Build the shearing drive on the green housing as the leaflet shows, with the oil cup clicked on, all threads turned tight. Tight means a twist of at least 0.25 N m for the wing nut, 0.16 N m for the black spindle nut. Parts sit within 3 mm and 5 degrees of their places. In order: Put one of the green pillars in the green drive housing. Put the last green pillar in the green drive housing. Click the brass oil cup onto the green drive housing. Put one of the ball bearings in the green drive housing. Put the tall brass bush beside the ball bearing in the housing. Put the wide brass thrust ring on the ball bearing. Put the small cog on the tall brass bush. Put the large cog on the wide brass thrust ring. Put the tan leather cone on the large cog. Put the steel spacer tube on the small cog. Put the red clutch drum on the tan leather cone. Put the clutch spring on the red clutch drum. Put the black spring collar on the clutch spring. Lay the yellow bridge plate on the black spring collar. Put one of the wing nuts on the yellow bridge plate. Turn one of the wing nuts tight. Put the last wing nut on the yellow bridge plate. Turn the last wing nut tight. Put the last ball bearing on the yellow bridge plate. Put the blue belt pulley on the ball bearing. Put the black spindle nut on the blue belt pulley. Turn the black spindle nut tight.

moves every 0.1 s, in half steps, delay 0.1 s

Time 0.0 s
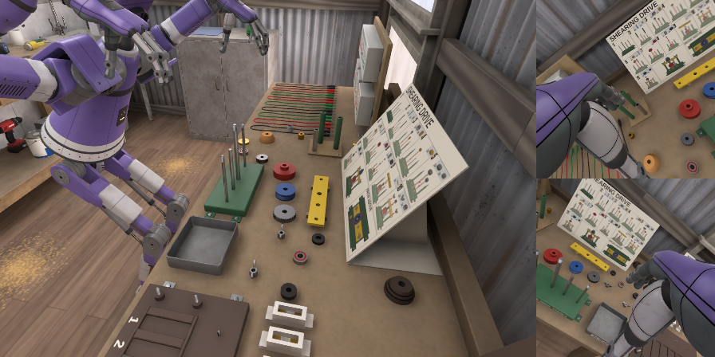C535 R440542397500600500598500481096t515488623i521606624m504606625r487607622e356533383 L484549480500600500402500519096t515512623i521394624m504394625r487393622e460522557

hold
L499500499
L497504494496498504500
L493508487490496510500e501502501
L488512478480494516500e501504504
L481514468472492523500e503506506
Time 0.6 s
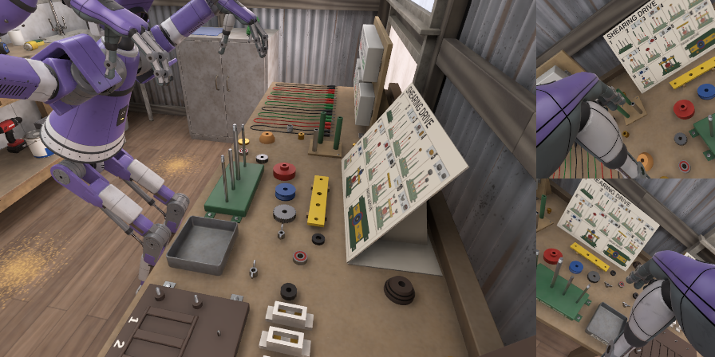C535 R440542397500600500598500481096t515488623i521606624m504606625r487607622e356533383 L483550478496600495401497517096t515512623i521394624m504394625r487393622e460522557

L476516460466488531500e505510506
L470512454459482541500e505510506
L466508447454476551500e505512509
L464498441448470559500e507516510
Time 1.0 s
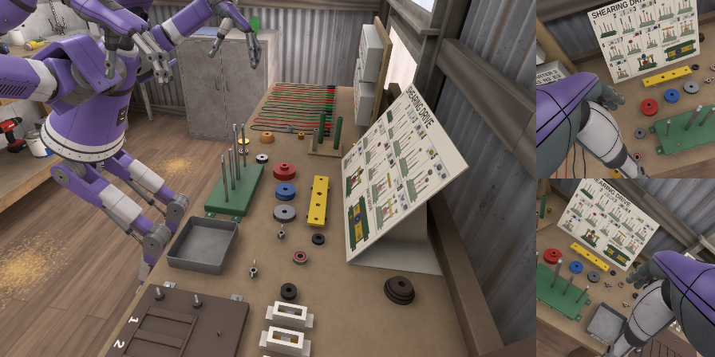C535 R440542397500600500598500481096t515488623i521606624m504606625r487607622e356533383 L477553468474591468404476510096t515512623i521394624m504394625r487393622e461524559

L463486436445464570500e507516510
L468472437442458582500e507518513
L478456438442450593500e508520514
L495442445444444604500e508522514
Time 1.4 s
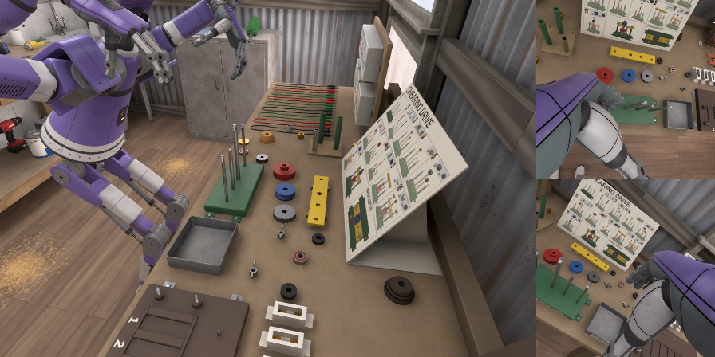C535 R440542397500600500598500481096t515488623i521606624m504606625r487607622e356533383 L469547453450549428427432504096t515512623i521394624m504394625r487393622e462527560

L516432452445442614500e508522514
L539426463448438623500e508524514
L569422477447434637500e508526517
L595432493450438643500e508526514
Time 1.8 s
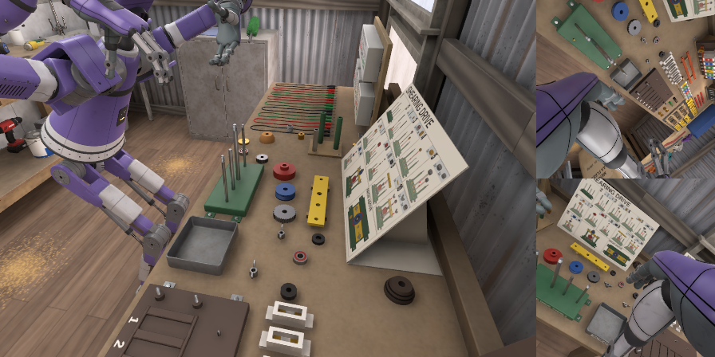C535 R440542397500600500598500481096t515488623i521606624m504606625r487607622e356533383 L474530443477481405497402520096t515512623i521394624m504394625r487393622e464531563

L624446510448438652500e507526516
L642470529448440655500
L651496548447442654500
L652518560442444652500
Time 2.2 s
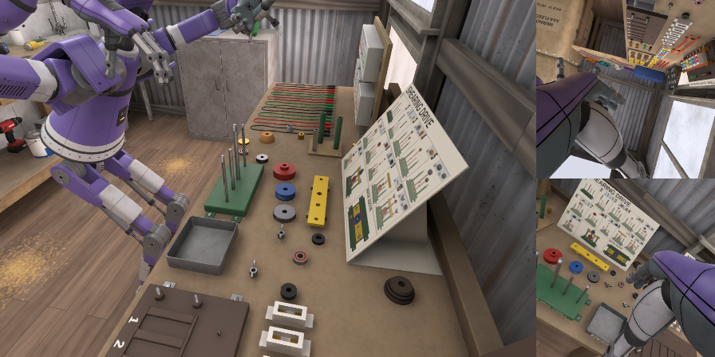C535 R440542397500600500598500481096t515488623i521606624m504606625r487607622e356534383 L503520447554465424563457565096t515512623i521394624m504394625r487393622e465537566

L645532570434446652500
L628548575430450645500
L610564580429450638500e504526513
L595576581428450628500e502522511
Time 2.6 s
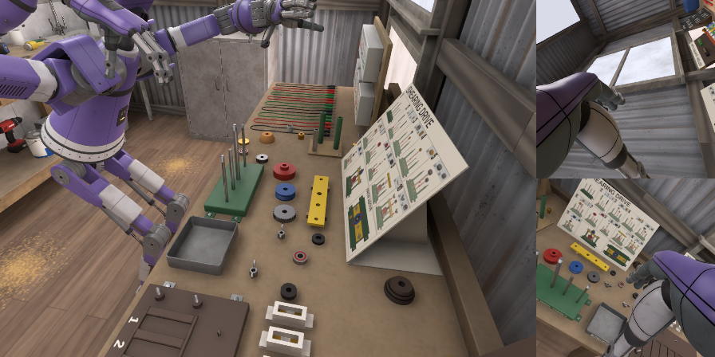C535 R440542397500600500598500481096t515488623i521606624m504606625r487607622e356533383 L533530463588521458527552581096t515512623i521394624m504394625r487393622e466542569

L578588580429448621500e501522513
L558594574434448608500e503522509
L541596571439448601500e500518511
L526596566442446593500e503518506
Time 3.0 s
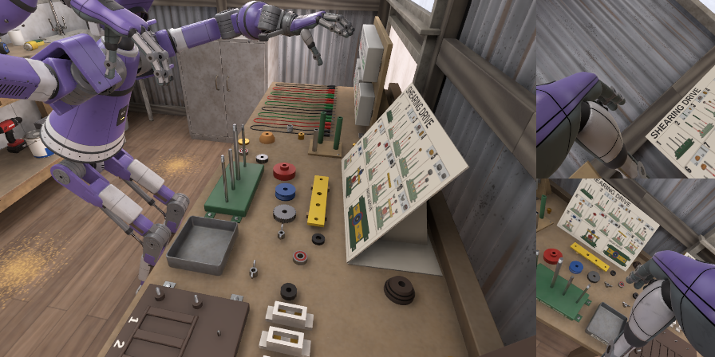C535 R440542397500600500598500481096t515488623i521606624m504606625r487607622e356533383 L547550479562569463444572541096t515512623i521394624m504394625r487393622e467546571

L514590558451448582500e500518508
L503580550459452571500e500512506
L496570542467458561500e498510507
L492560535473462550500e501508501
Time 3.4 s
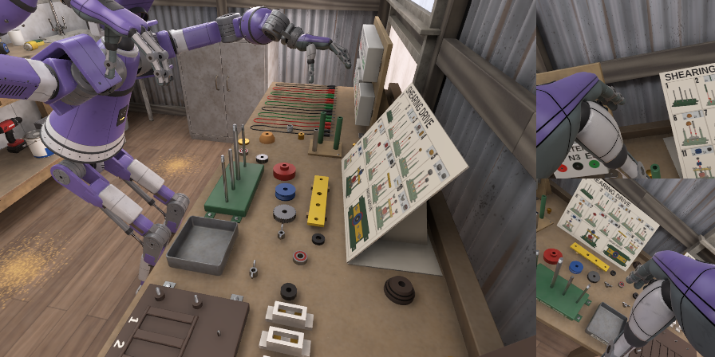C535 R440541397500600500598500481096t515488623i521606624m504606625r487607622e356533383 L549569491533582453406534494096t515512623i521394624m504394625r487393622e467550573

L490550531479468542500e501508501
L491536522485476531500e500506503
L492524515491482522500
L494514508495490513500
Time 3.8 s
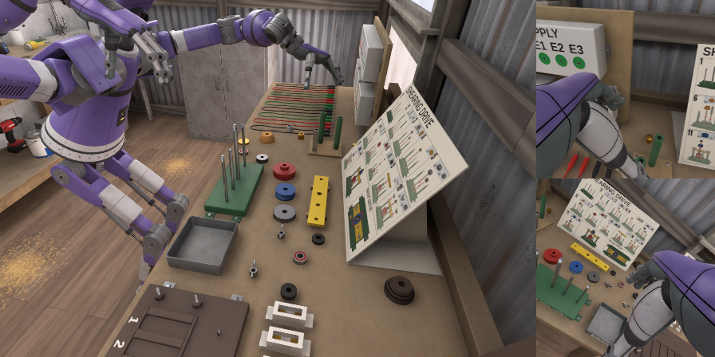C535 R440542397500600500598500481096t515488623i521606624m504606625r487607622e356534383 L546579496521582446405504470096t515512623i521394624m504394625r487393622e467552574

hold
hold
L500500500500500500500
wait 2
R507506493503504497500
R526520478510516493500
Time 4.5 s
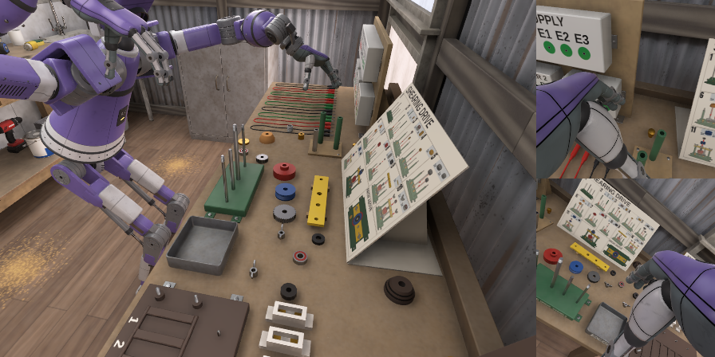C535 R440542397500600500598500481096t515488623i521606624m504606625r487607622e356533383 L546580497519582446406500467096t515512623i521394624m504394625r487393622e467552574

R552542459520532487500
R577564445529546481500
R593584435536554477500
R601602438539558474500
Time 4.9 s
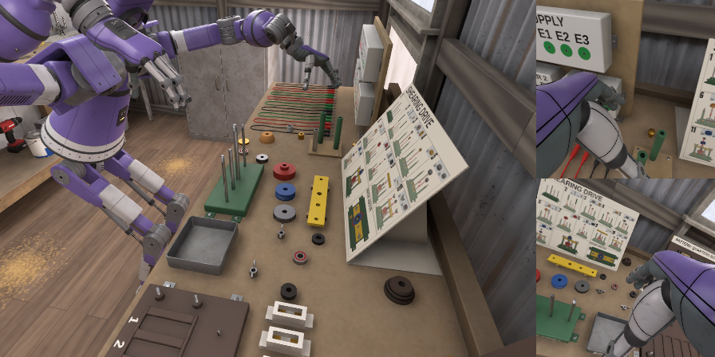C535 R453551389513598515590495456096t515488623i521606624m504606625r487607622e359540380 L546580497519582446406500467096t515512623i521394624m504394625r487393622e467552574

R598608450538554473500
R592608463536548474500
R577592480530538477500
R555570492520526484500
